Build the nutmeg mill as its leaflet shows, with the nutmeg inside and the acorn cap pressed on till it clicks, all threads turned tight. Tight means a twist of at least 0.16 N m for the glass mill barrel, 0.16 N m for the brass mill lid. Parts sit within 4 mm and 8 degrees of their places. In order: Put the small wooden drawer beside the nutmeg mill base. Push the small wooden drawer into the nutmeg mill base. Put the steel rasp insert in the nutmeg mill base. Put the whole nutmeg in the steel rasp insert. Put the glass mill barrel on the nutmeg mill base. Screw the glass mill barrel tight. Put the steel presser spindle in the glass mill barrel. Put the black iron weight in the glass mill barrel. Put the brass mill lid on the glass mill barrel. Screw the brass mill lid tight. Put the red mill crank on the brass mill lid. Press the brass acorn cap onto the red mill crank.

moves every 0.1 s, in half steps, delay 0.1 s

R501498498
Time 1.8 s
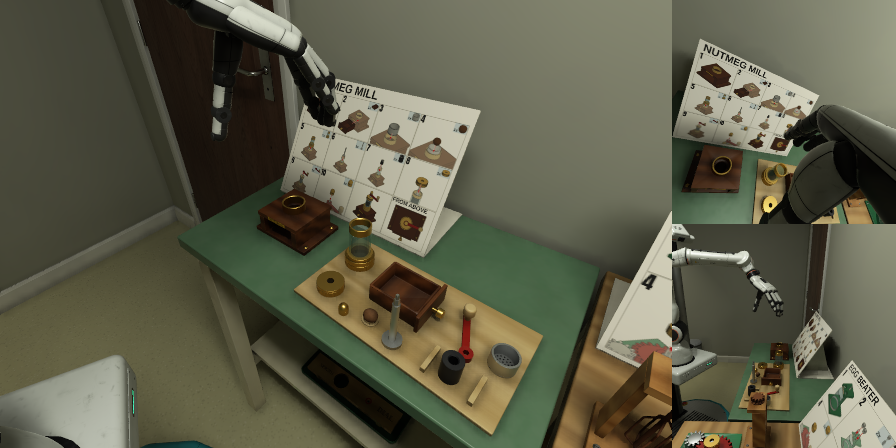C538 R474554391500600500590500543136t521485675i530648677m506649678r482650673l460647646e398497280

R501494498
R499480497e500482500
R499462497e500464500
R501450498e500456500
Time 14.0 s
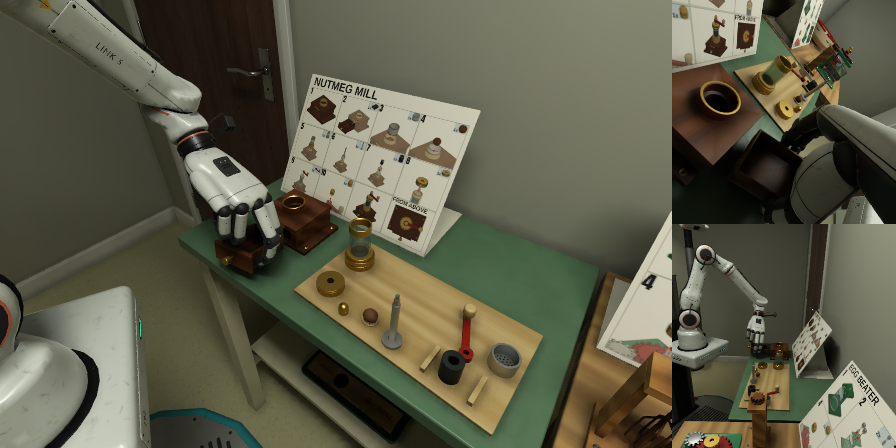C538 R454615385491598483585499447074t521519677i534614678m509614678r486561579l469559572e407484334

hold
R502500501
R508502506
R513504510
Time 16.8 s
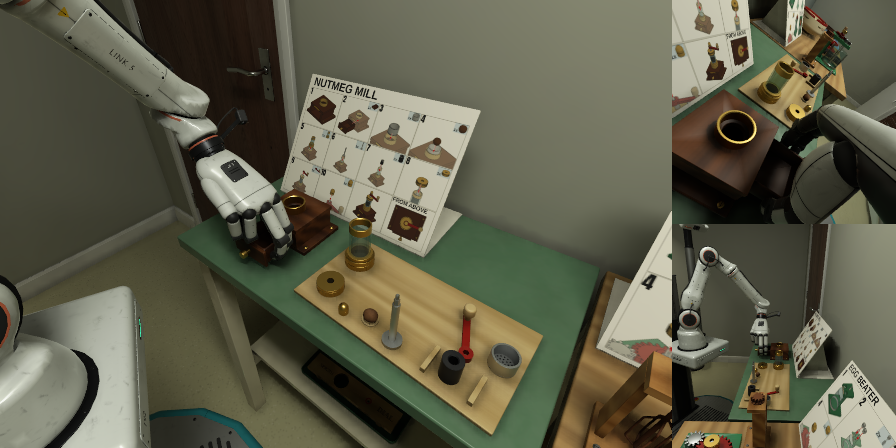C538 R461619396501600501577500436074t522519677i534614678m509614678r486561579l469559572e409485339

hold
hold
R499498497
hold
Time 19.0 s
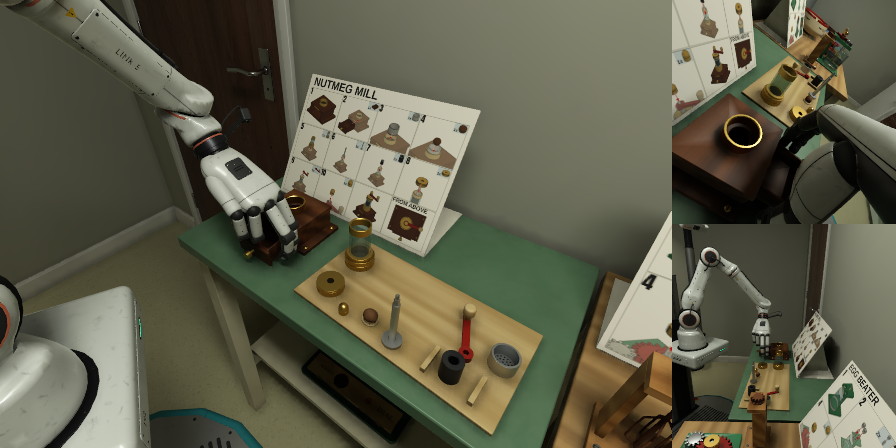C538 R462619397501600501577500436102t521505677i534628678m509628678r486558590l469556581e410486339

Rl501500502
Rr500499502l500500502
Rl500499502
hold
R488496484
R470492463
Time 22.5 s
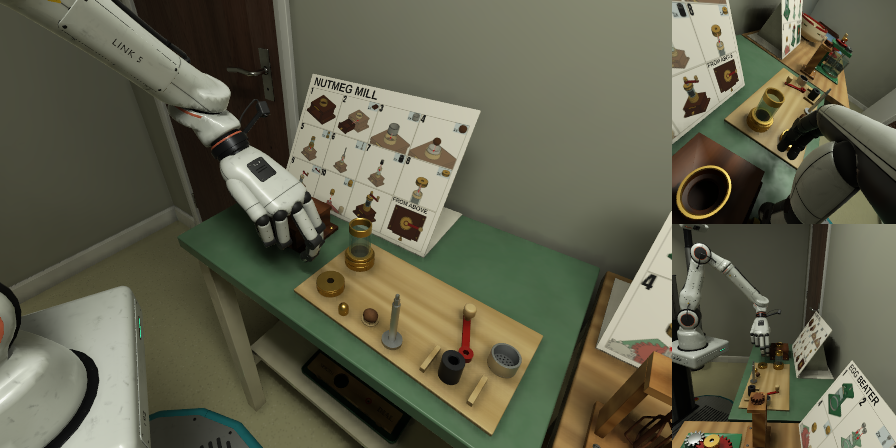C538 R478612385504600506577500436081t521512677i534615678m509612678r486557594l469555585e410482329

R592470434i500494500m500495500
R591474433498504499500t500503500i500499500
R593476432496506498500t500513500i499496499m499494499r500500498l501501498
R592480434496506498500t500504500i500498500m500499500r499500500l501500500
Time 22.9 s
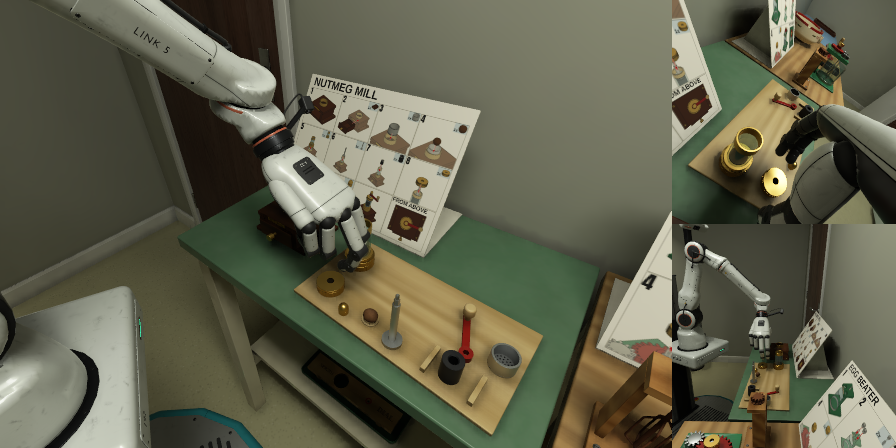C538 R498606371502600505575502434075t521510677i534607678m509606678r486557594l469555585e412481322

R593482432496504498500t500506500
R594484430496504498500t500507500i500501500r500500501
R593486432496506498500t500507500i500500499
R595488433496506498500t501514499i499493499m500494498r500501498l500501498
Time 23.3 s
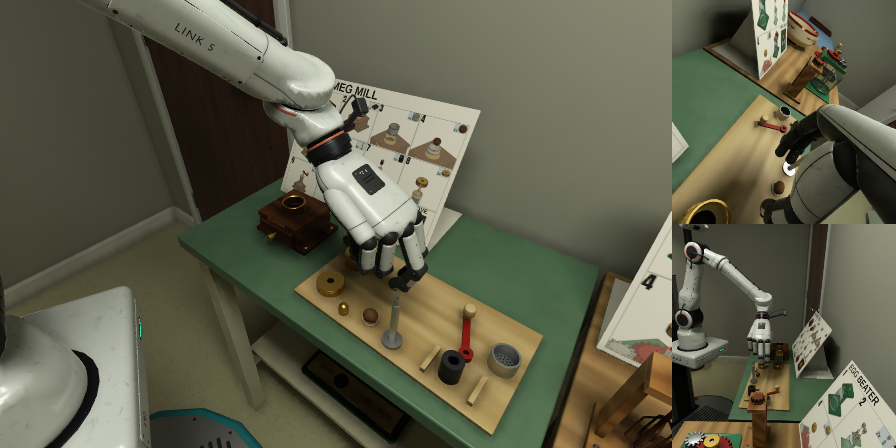C538 R519602357501600503573502432064t522520677i534605678m509605678r486557594l470555585e418482321

R593492432496504498500t500503500i500501500m500501500r500501500l500501500
R594496430496504498500t500504500i500500501m499500500r500500501l501500500
R593502432497504497500i500504501m500504501l500499501
R593508432497504497500i500501500
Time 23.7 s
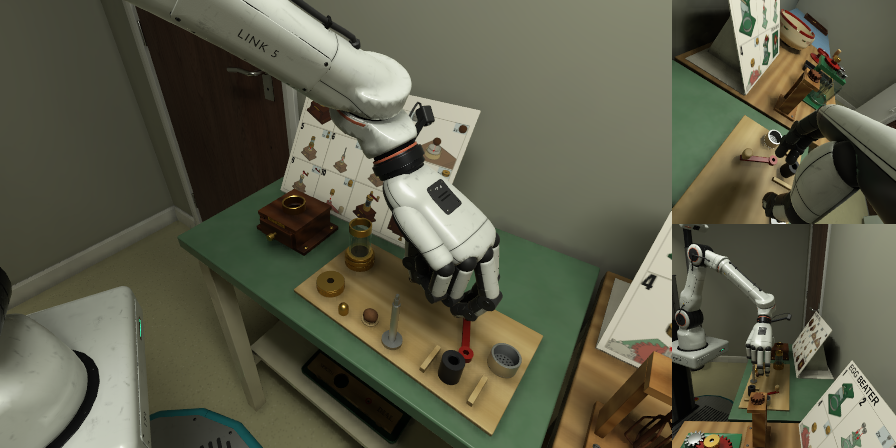C538 R539601342500600502571502429056t522527677i533604678m509604678r486557594l470556585e429485322

R586516437496504498500
R577526444
R554536461499502497500
R531540474
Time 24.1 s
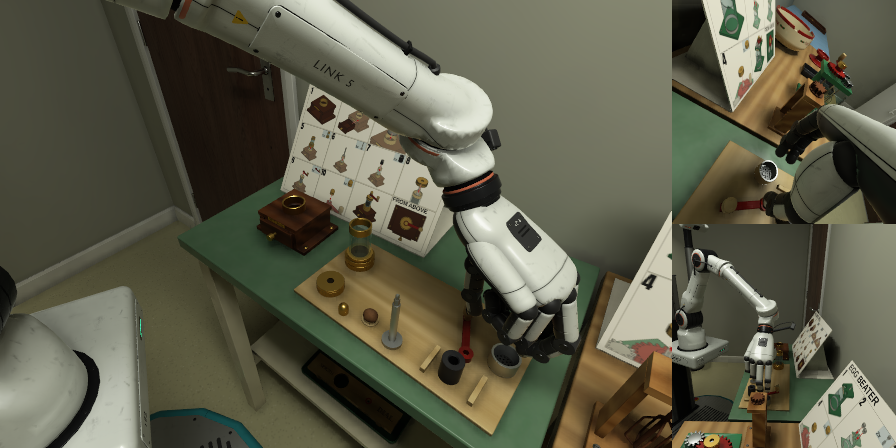C538 R557606329499600501569502428056t522528677i533605678m509605678r486557594l469555585e442491321

R512528488498502495500
hold
hold
hold
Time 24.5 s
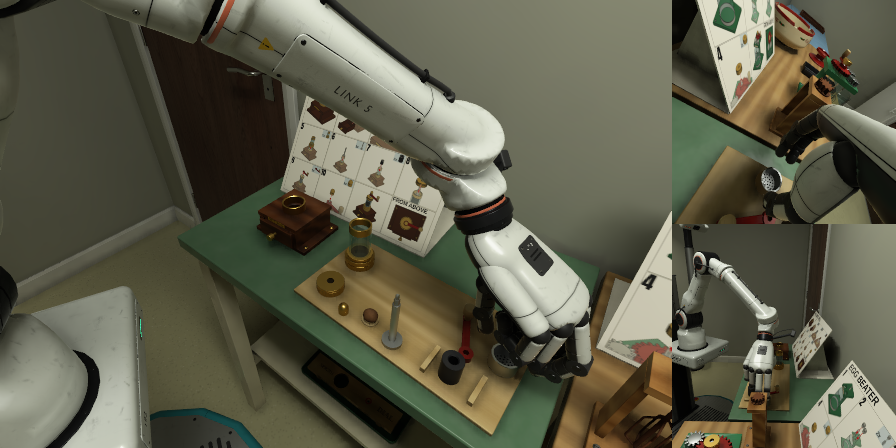C538 R560611327500600500569500427056t522528677i533605678m509605678r486557594l469555585e447494321

R500500500500500500500
hold
R498504499
R495520498
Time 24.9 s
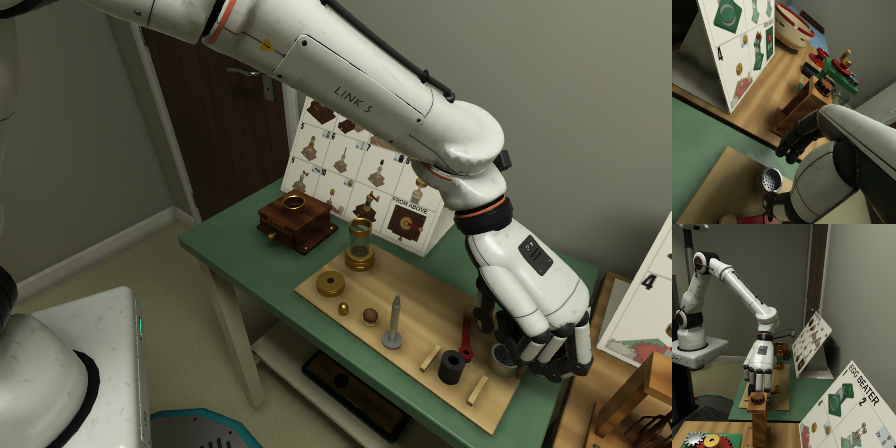C538 R560611327500600500569500427056t522528677i533605678m509605678r486557594l469555585e447494322

R495534498
R496538498
R498530499
R498516499
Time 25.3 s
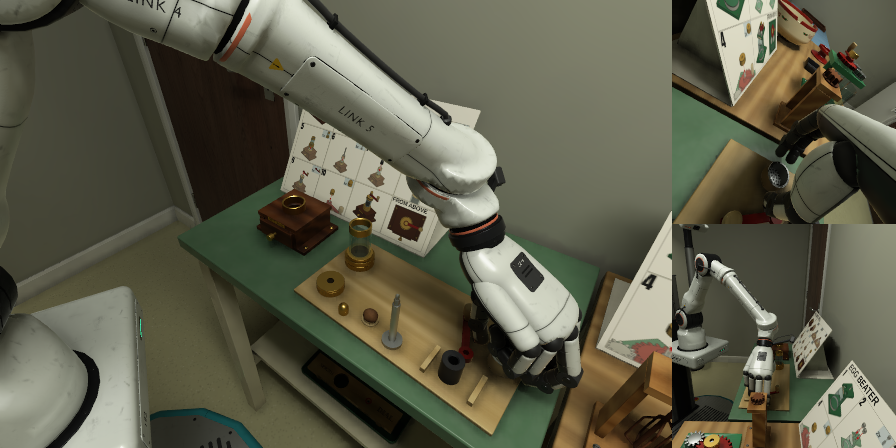C538 R559618327500600500568500427056t522528677i533605678m509605678r486557594l469555585e450496322

hold
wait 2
Rt499501500i500499500m500499500
Rt499507500i500494500m500493500
Rt500512500i500488500m500488500
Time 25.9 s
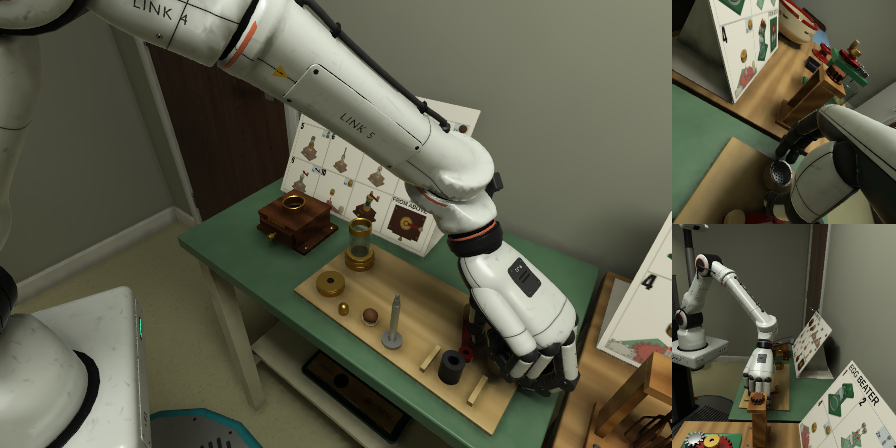C538 R559619327500600500569500427055t521528677i533604678m509605678r486557594l469555585e450497323

Rt500508500i500493500m500492500
Rt501509498i500496499m500496498r500500498l501501498
Rt500499500i500498500m500497500r500500499l501500500
Rt500506498i500495499m500495499r500500499l501500499
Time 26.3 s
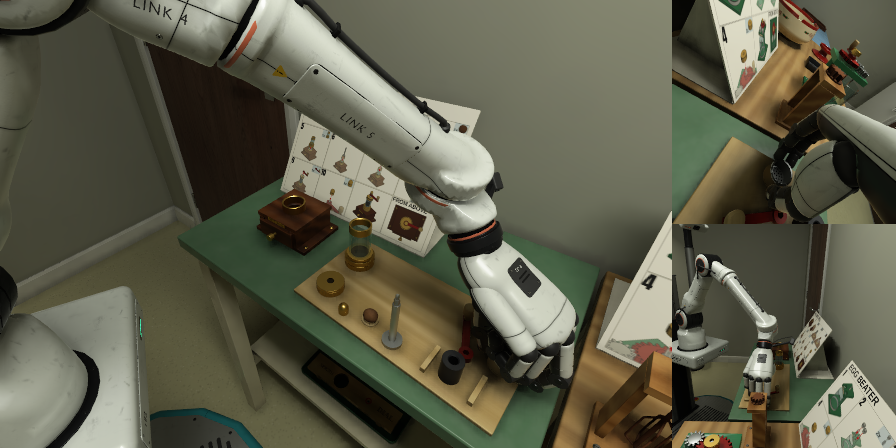C538 R559619327500600500569500427036t522539676i534596678m509596677r486557593l470556584e450497323

Rt501518496i499489498m499490497r500501497l500500497
Rt503531491i498486496m499486495r500500496l501500496
Rt503529491m499487495r500500496l501501496
Rt502527492i498486496r500500496l501501496
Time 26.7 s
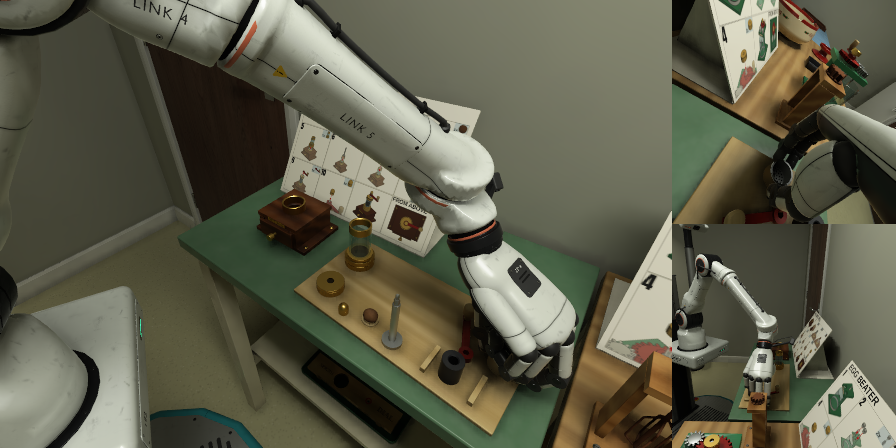C538 R559619327500600500569500427032t522540676i534593678m509593677r486557590l470556581e451497323

Rt502524493i498487497m500488496r500500496
Rt501522494i499488497m500489496r500501496l500501497
Rt501520495i499489498m500490497r500501496l500501497
Rt501518495i499490497r499501496l500501497
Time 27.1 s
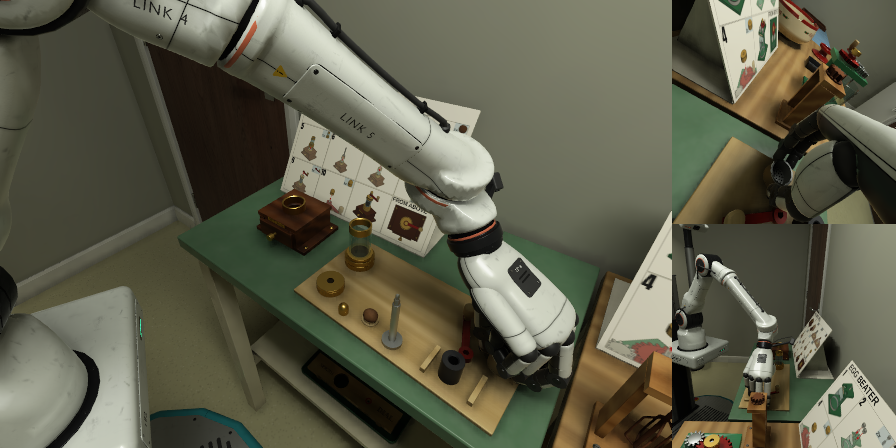C538 R559619327500600500569500427032t521540676i534593678m509593677r486558585l470557577e451497323

R496492500t501516496i498491498m500492497r499501496l500501497
R489472504500498500500t501515497i498492498
R478452515500494500500t501514497i499493498m500493498r500502498l500501498
R455442537500490500500t501513497r500502498l500501499
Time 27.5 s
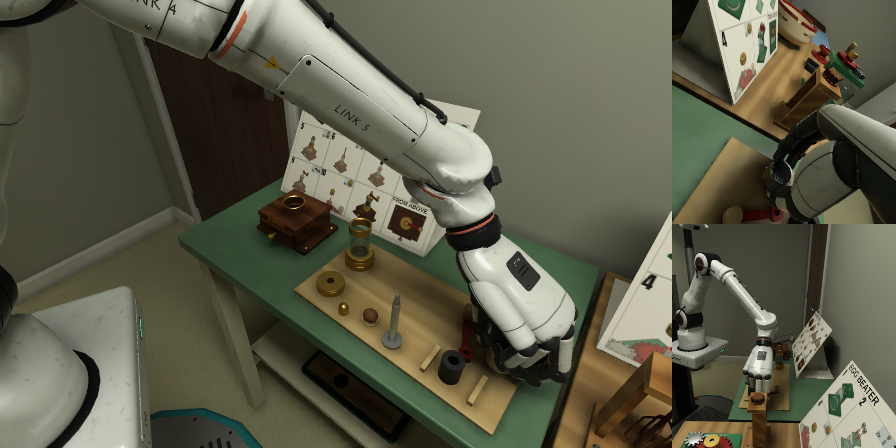C538 R558616328500600500569500428033t521539676i534593678m509593678r486559581l469558573e449495322

R435442559500486500500t501513497i499494498m500494498
R422448573499484502500t501512497r499502499
R418454578499482502500
R413456584501480503500
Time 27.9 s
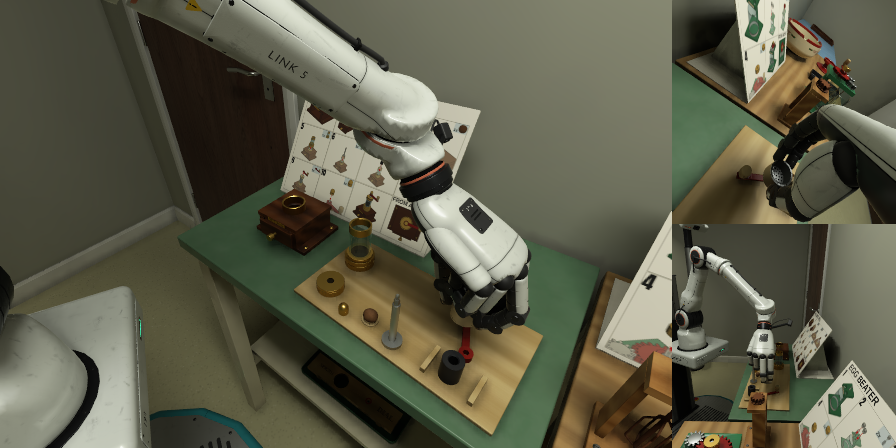C538 R544604341501600500577499436033t521539676i534593678m509593678r486561580l469559572e435488322

R414460582501478503500t501513497
R412464586501476503500t502515497i499493499
R412468586501476503500m500493498
R412472586503478503500
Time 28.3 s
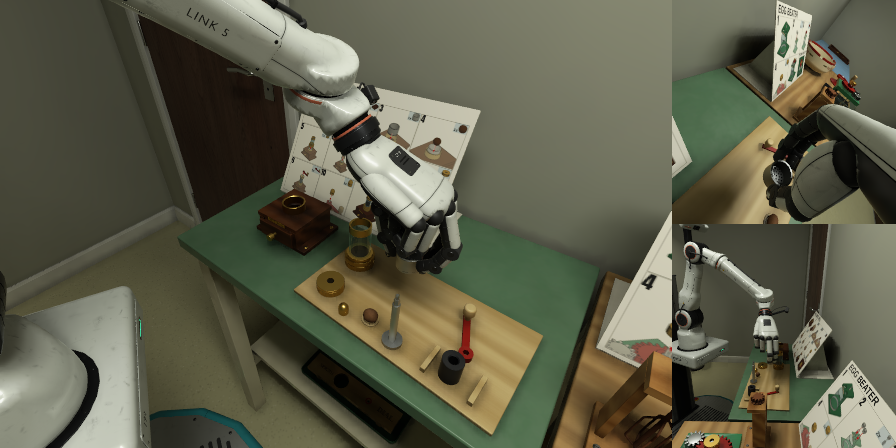C538 R525595360502600499587498450033t522539676i534593678m509593678r485561580l469559572e420482320

R414474587502478505500t501513497i499493498m500494498
R414476587500476504500t500511497i499494498
R413480589501476503500t500509497m500495498
R412484590503478503500t500509498i499495499
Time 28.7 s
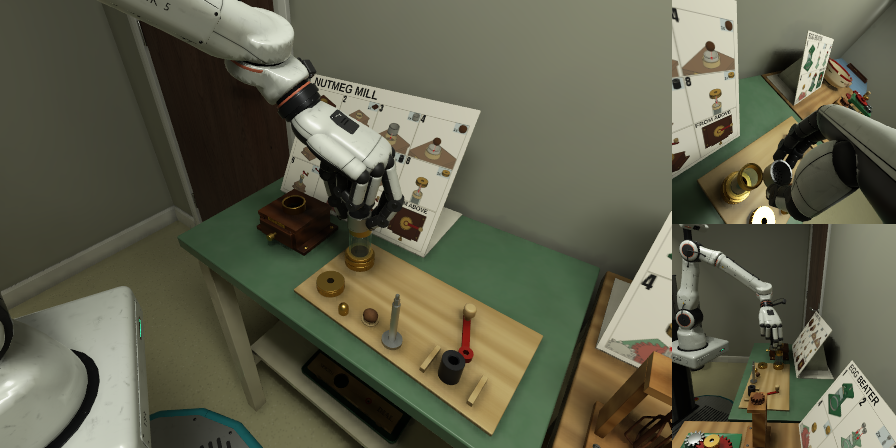C538 R506590380502600499594498466033t522539677i534593678m509593678r485561580l469559572e410480318

R413490589502478505500t501511498i499495499
R412498590502478505500t501516497i499493499m499493498
R415506589503480503500i499493498
R426520583503482503500t501514497
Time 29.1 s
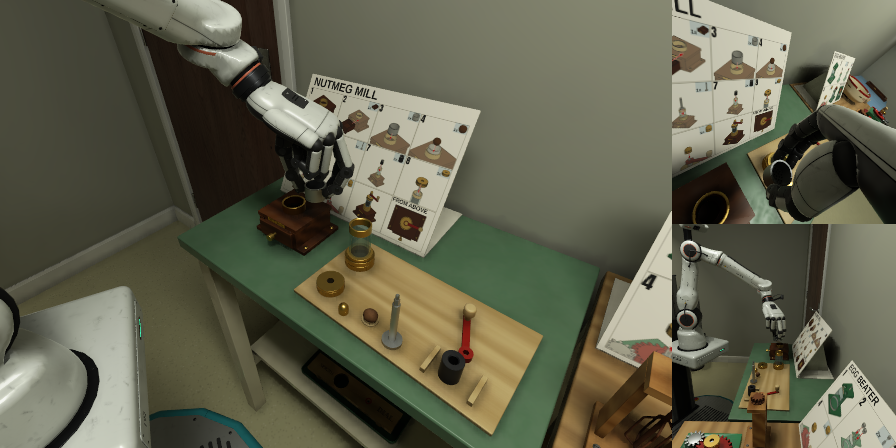C538 R487588399501600499598499481033t522539677i534593678m509593678r485561580l469559572e407480318

R438534571503484503500t501512497i499493498m500494498
R463544545501488503500t501510497i499494498m500495498
R483540523i499495499
R494524508503496503500
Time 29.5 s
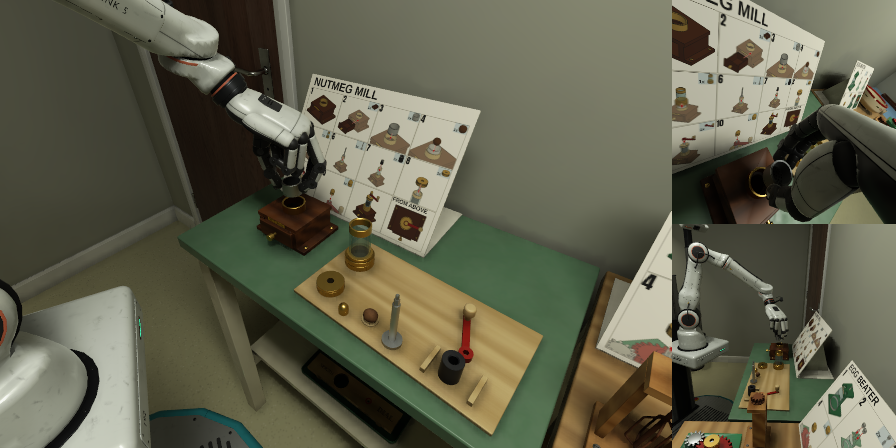C538 R476596412501600499600499491033t522538676i534593678m509593678r485561580l469559572e407481326

Rt501514497i499494498m500494498
Rt501516497i499492498m500493498
hold
R501502498t501517496i499491498m500492497
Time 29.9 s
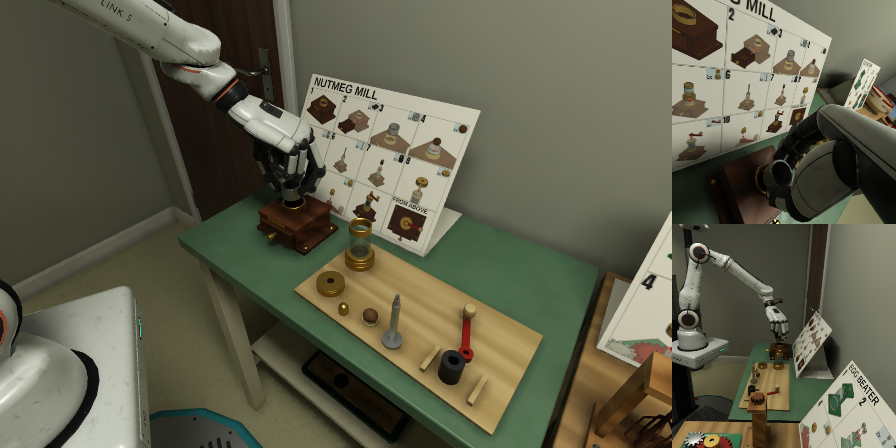C538 R475598413500600500600500492033t522539676i533593678m509593678r485561580l469559572e408482327

R502514501t501515496i499491498
R504524502t501513497i499492498m500493497
R503524499t501512497i499493498m500494498
R501518498503500499500
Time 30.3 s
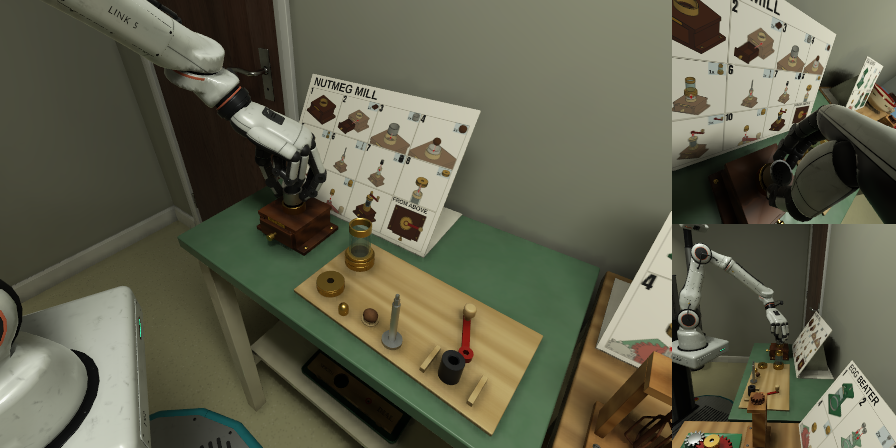C538 R476602414500600500600500492033t522539677i534593678m509593678r485561580l469559572e409482329

R501516498t500511497
R501514498
R499510497t501514497i499494499m500495499
Rt501518496i499494499m500495499
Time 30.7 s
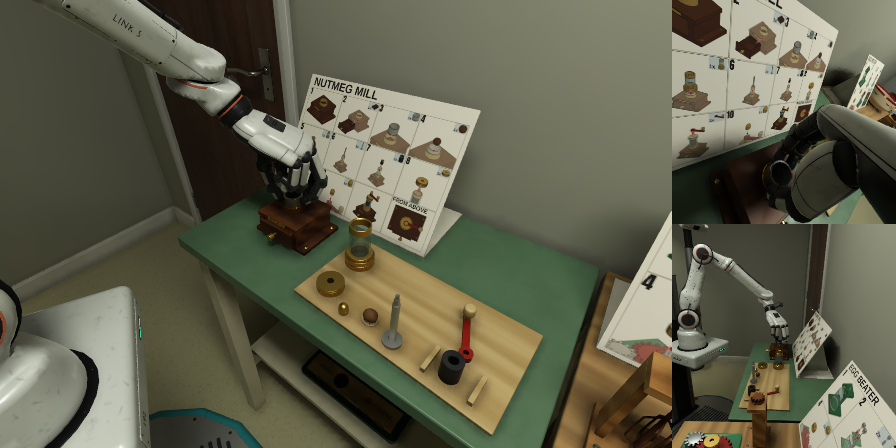C538 R476604414501600501600500492033t521537677i534592677m509592676r485561580l469559572e409483331

Rt502521495i499493498m500494499
Rt501520495
Rt501513497i499495498m500496499
Rt500503500i500499500m500499500
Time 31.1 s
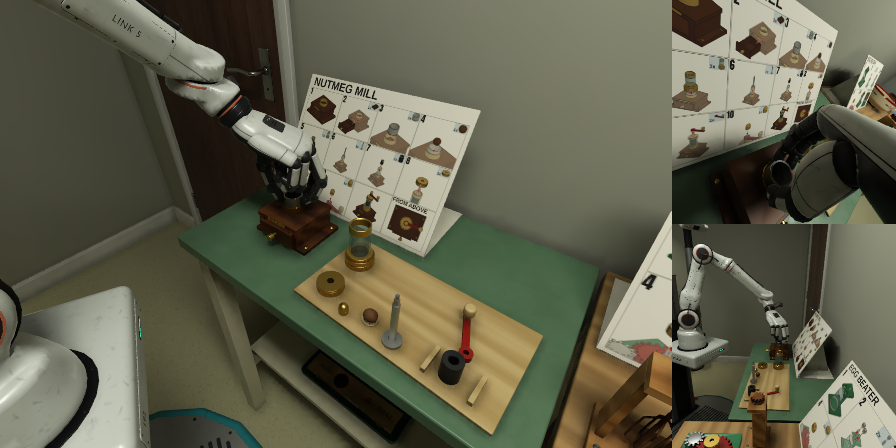C538 R476604414501600501600499492033t521538676i534592678m509592676r485561580l469559572e409483331

Rt500499500i500501500m500501500
Rt500498500i500502501
Ri500502500m500503500
Rt500498499i500503500m500504501
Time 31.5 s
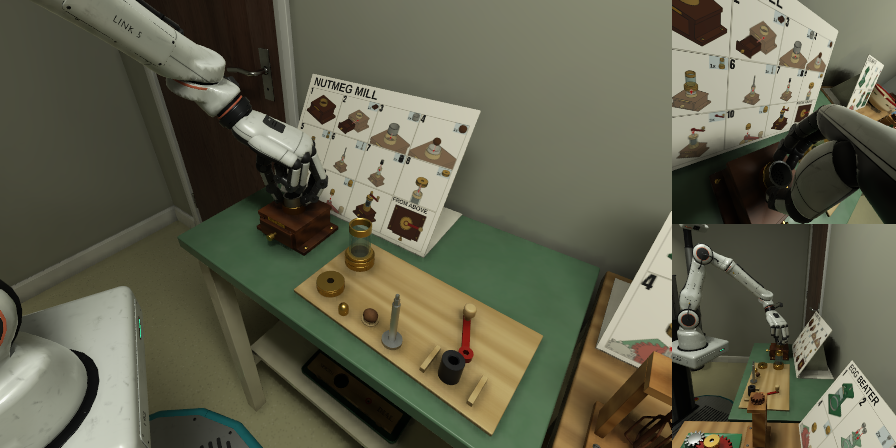C538 R476605414501600501600499492037t521535677i534594678m509592675r485561580l469559572e409483331

Rt500497500i500504500m500506502
Rt500496500m500507503
Rt500499500m500508503
Rm500508503
Rm500509504r501500500l499500500
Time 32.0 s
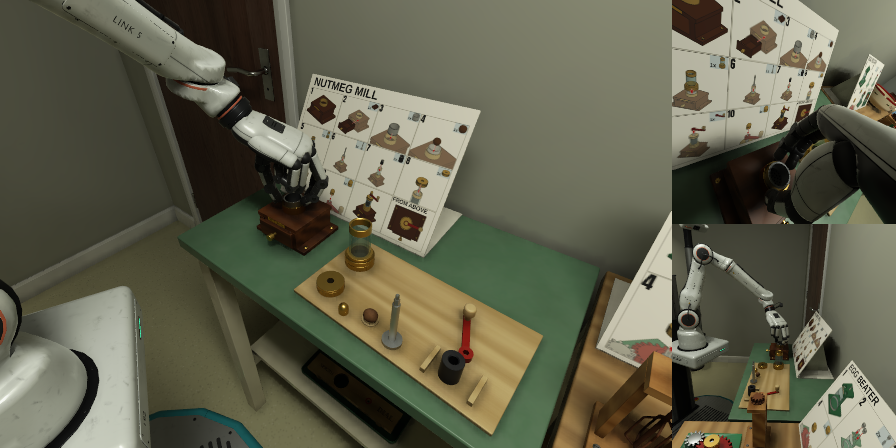C538 R476605414501600501600499492042t521532676i534598678m508594675r485561580l469559572e409483331

Rm501510504
hold
Rm501511504
Rm500511504r499500500l501500500
R501498498
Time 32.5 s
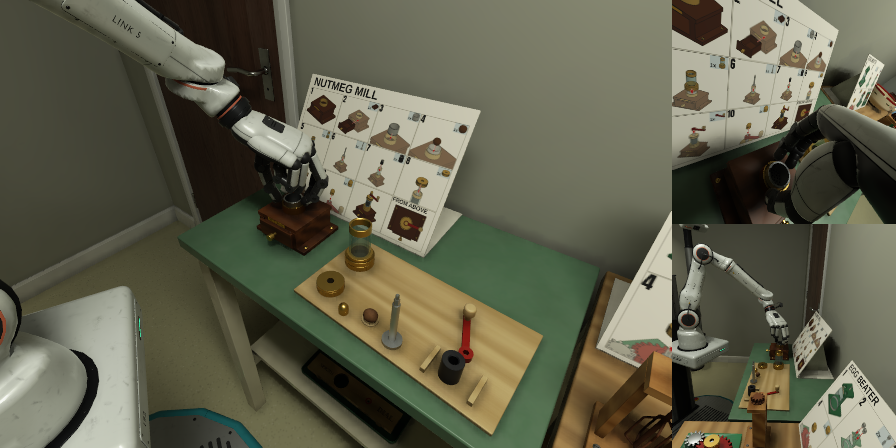C538 R476605414501600501600499492043t521532676i534598678m509595675r486561580l467559572e409483331

R502478496m500511505
R509454489499494502500i500502500m500498500r500499502l501500502
R530440467500478500500m500495498r500497509l502496505
R549446443500462500500r500499507l502497509
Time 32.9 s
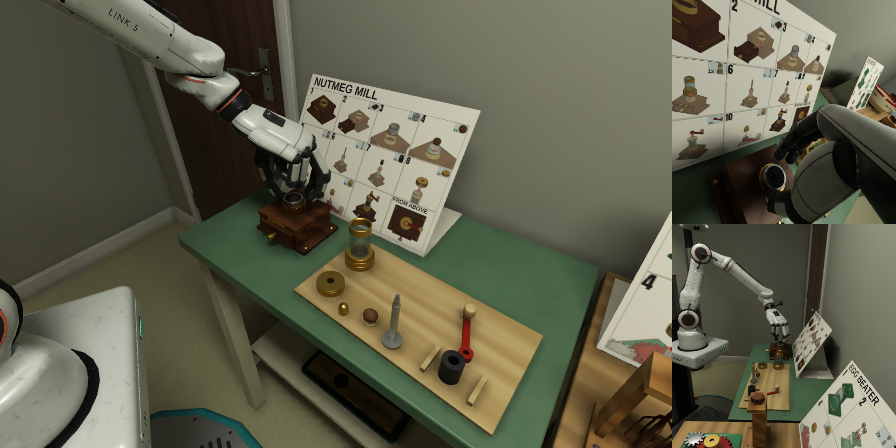C538 R477600413500600500600500494048t521532676i534598678m509605680r486561580l468559573e409482328

R555464424500454500500m500498499r500499504l501498505
R553476418500454500500r500498505l500500502
R541486431500462500500r500497505l500500502
R531494450501470498500
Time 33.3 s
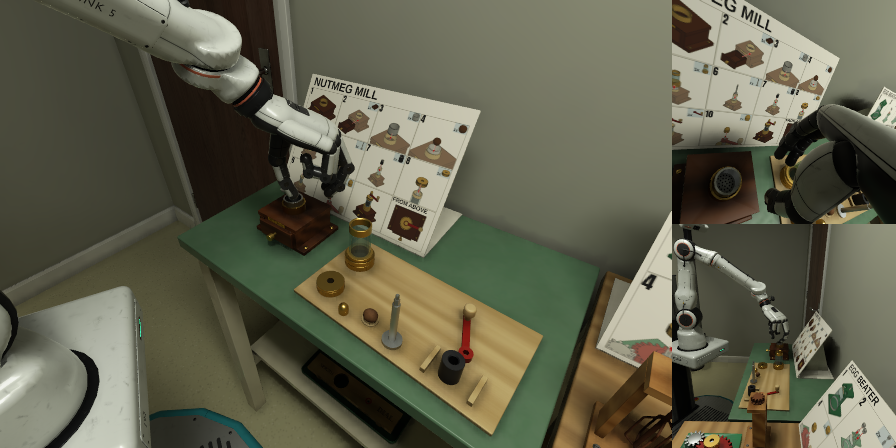C538 R488592399499600500596501526046t521532676i534600678m509600677r486558588l469556580e403479311

R525498458501476498500r500500503l501500502
R523498458500476500500r500501502l501500503
R522498459500476500500
R521500463500478500500
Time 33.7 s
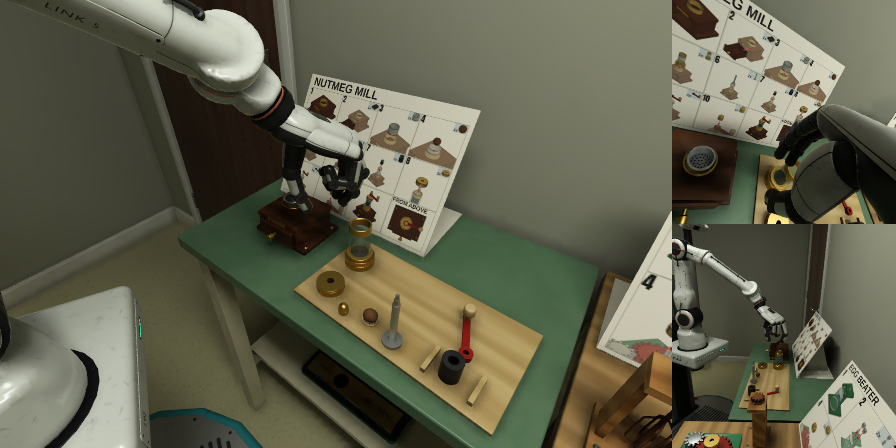C538 R494591389499600501589501546046t521532676i534600678m509600678r486557593l470556583e399479306

R520500465500480500500
R518502464499480497500
R517502466499480497500
R517502466500480500500
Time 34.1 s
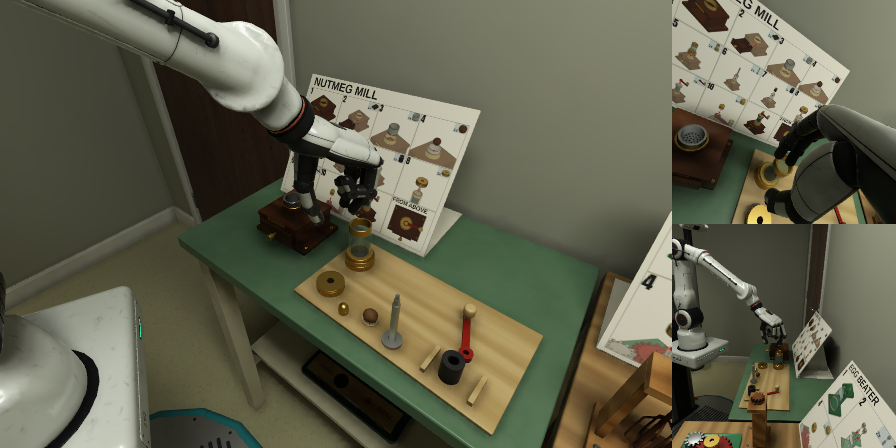C538 R498591381500600500580500560046t521532676i534600678m509600678r486557594l470556584e399479306

R520504465500478500500
R521508463500476500500
R521508461500474500500
R522508459500474500500
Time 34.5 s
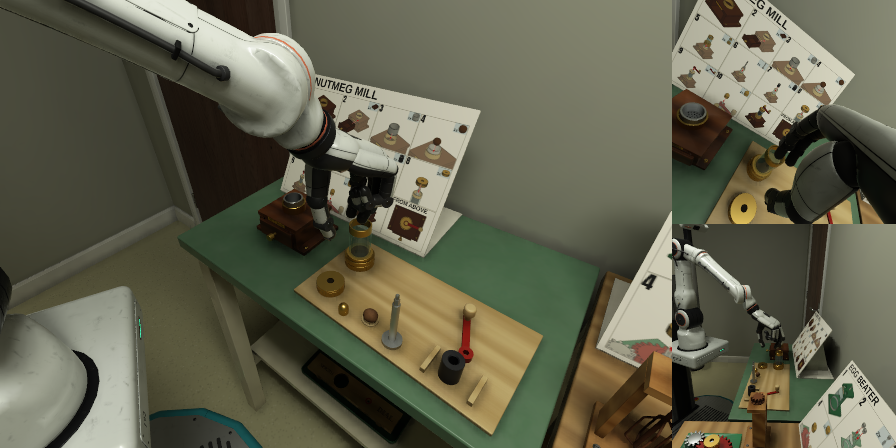C538 R503592373500600500569500573046t521532676i534600678m509600678r486557594l470556584e401479307

R524514451500472500500
R526522441500466500500
R531528435500460500500
R530544432499458502500
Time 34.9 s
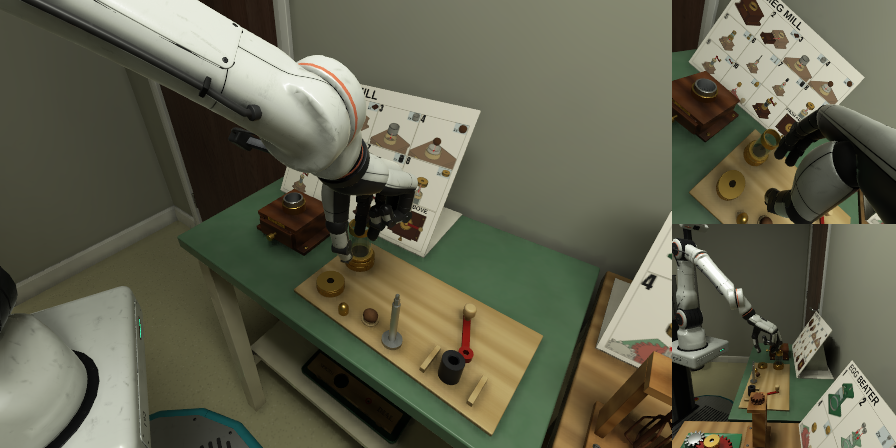C538 R508595363500600500550499586046t521532676i534600678m509600678r486557594l470556584e409480309

R524560436497458501500
R514564449498464499500
R502554470500476500500
R495534487499486502500
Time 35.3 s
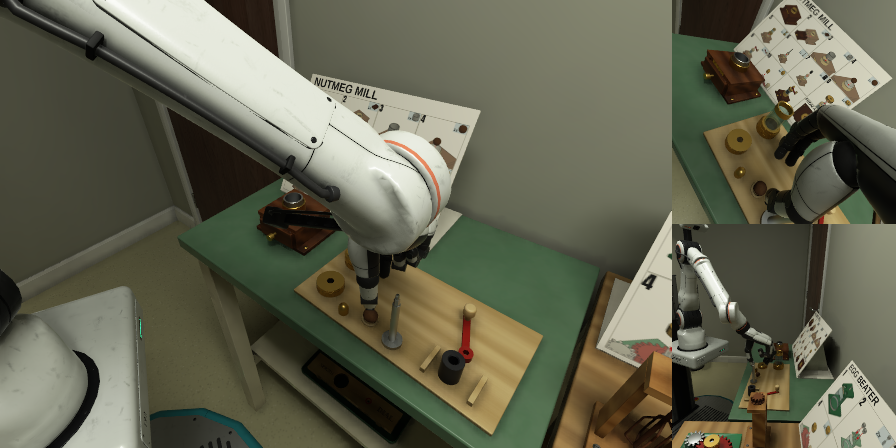C538 R513607350501600501522499598046t521532676i534600678m509600678r486557594l470556584e427483309

R495514496
hold
hold
hold
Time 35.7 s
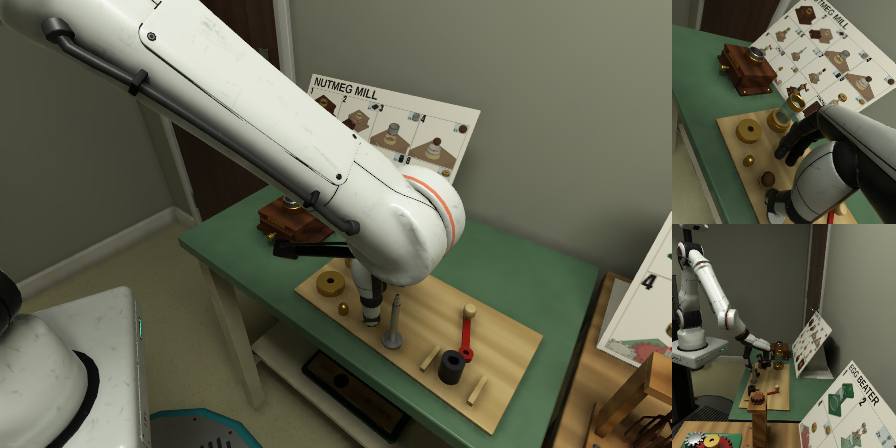C538 R513612348500600501515499599046t521532676i534600678m509600678r486557594l470556584e431485309

R498518499i500499500
R498540499t500504500i500495500m500496500
R498548499
R498540499t500504500m500496500
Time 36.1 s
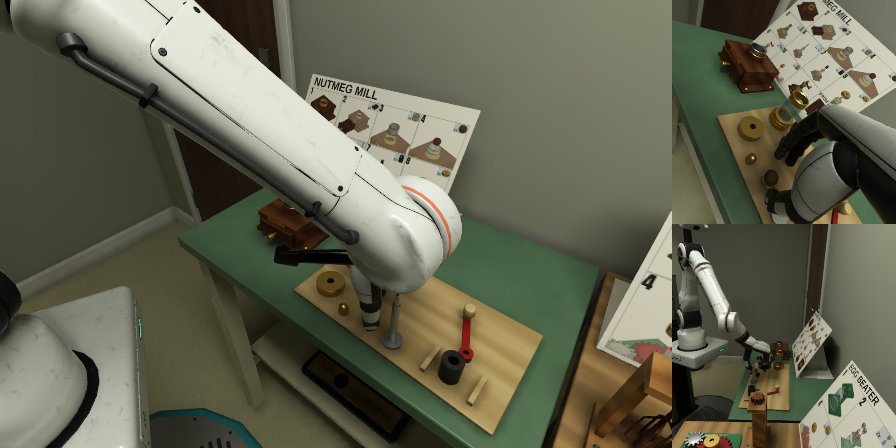C538 R513616348499600500516500599045t521533676i534598678m509600678r486557594l470556584e434486309

R499524497t500501500m500499500
Rt500508499i499495499m500497499r500500497l501500498
R498506499t501515497i499492498m500494498r500500496l501500496
Rt501517496i499491498m500493498r500500496
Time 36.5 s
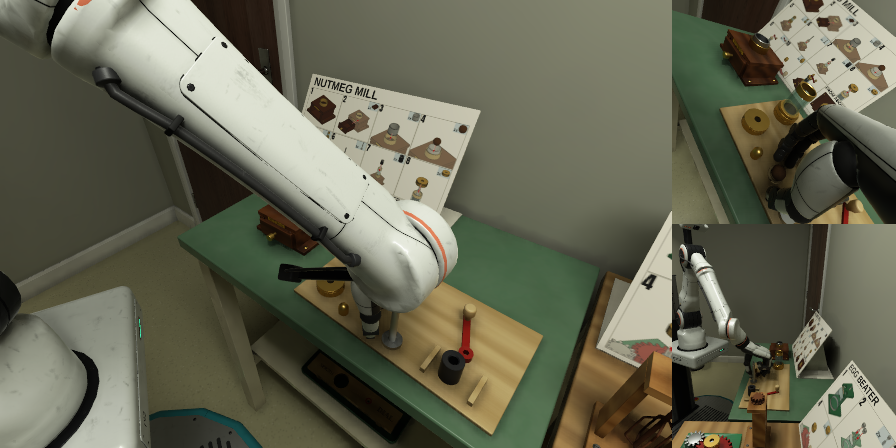C538 R513621348499600500516500599037t522537676i534595678m509596677r486557593l470556584e437487309

R497504501t500510498i500496499m500496499r500500496l501501496
R498498499t500500501i500499501m500499501r500500496l501501496
R496494498t500498501r500500496
R498494499m500499501r500501496l500501497
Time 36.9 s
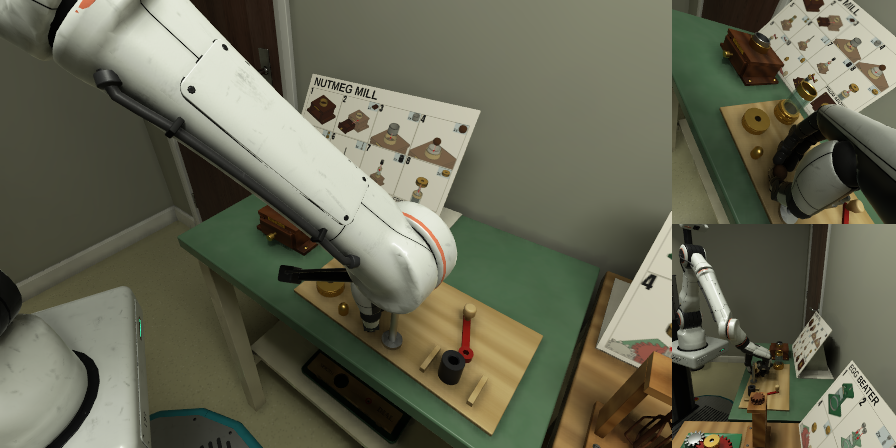C538 R513621348500600500516500599019t522548674i533588677m509590676r486557588l470557578e437487309

Rt500499500i500499500r500501496l500501497
Rt500498501
R498498499r499502498
Rr499502500l500500501
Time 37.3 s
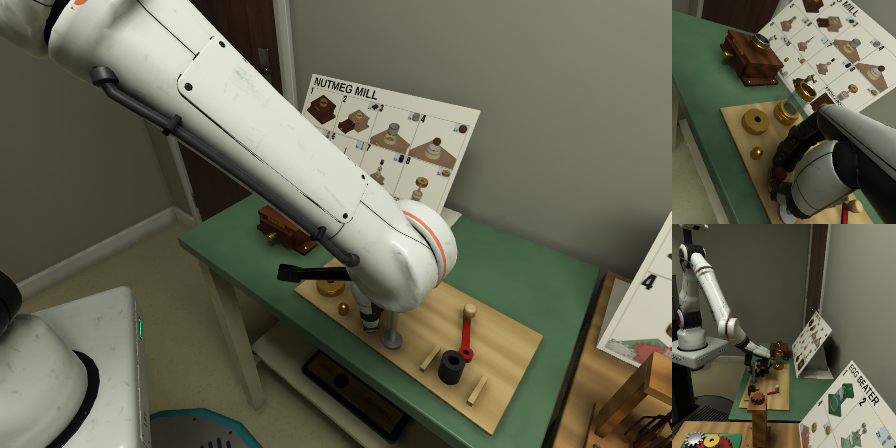C538 R513621348500600500516500599020t522546675i533587677m509589677r486558583l470558575e437487309

Rt500501500i500499500
Rt499502501i501498501m500497501r500498511l500497510
Rt499507501i501498501m500492501
R498498499t499504501i500497501m500491501
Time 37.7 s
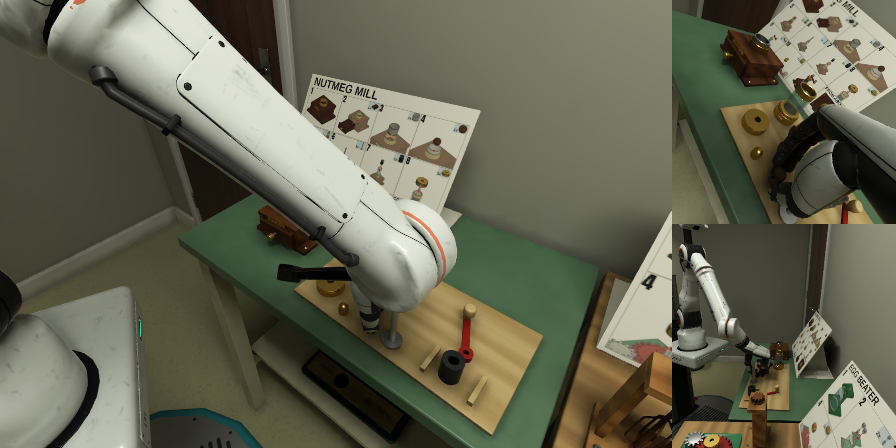C538 R513621348500600500516500599020t522546676i533586678m509588677r486558585l469557577e437487309

Rt500499500i500497500m501500500
R496496498t501503499i499497499m500499498l501501500
R493478497498498499500t501508497i499496498m500497497r500501497l501501497
R488454501t502511497i499496498m499494497r500500496l501501496
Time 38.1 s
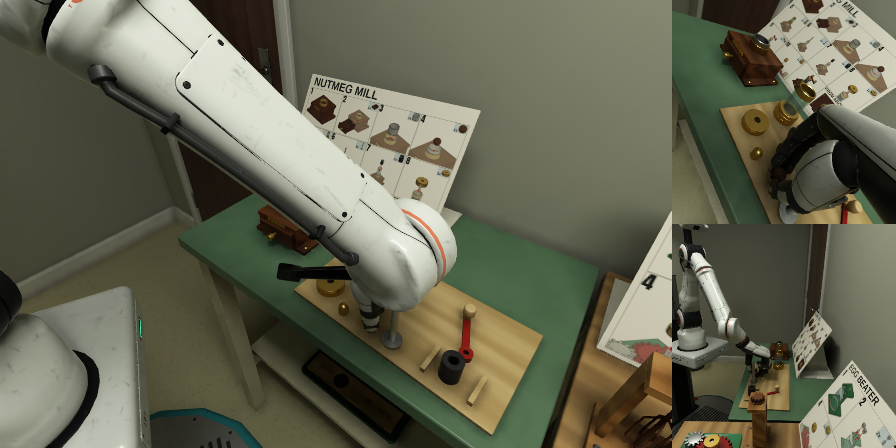C538 R513620348500600500516500599017t521547677i534584679m509586679r486557594l469555585e436487309

R474436519500496500500t501509498m500497499r500500496
R459428539500492500500t501509498m500496499r500500496l501501496
R448432564500490500500r500500496
R443444586499488502500r500501496l501501497
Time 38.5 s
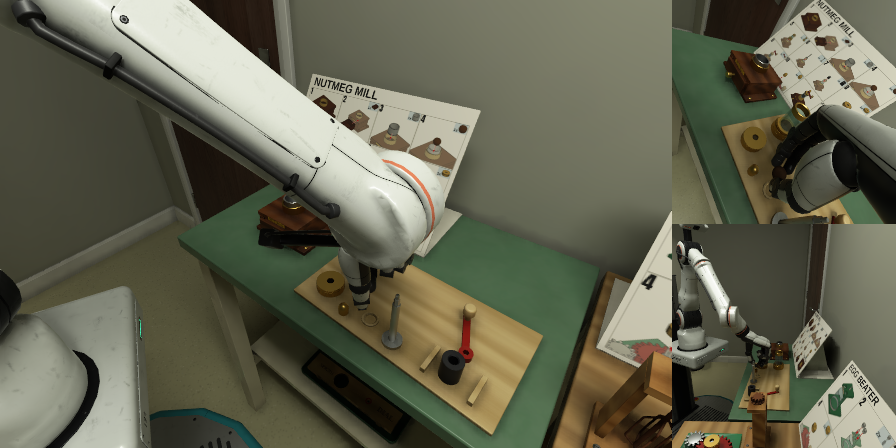C538 R508608352501600500512500599014t521549677i534584678m509585678r486557589l470556580e425483310

R445458596501488503500r500501496l500501497
R447468601501488503500
R445474605502486501500r500501496l500501497
R446480607502486501500
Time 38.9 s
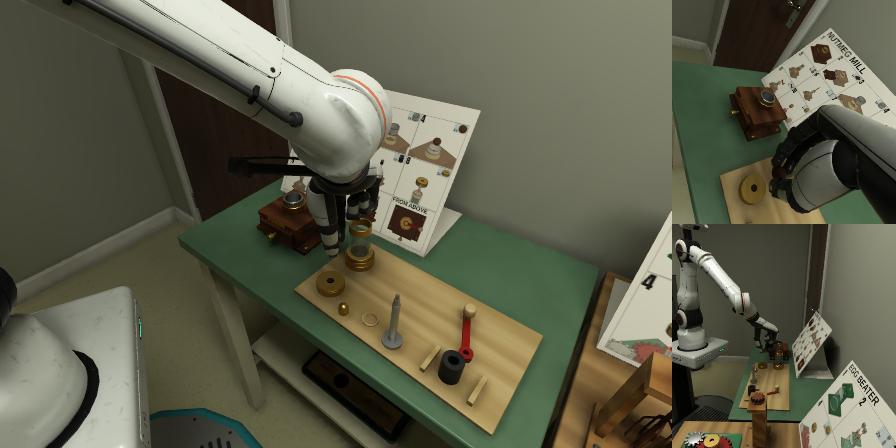C538 R496598373500600499503501600014t521549677i534584678m509585678r486558584l470558576e415481312

R448486608504488502500r499501497l500501497
R451492607504488502500
R455496598504490500500r499502498
R460502587504492500500
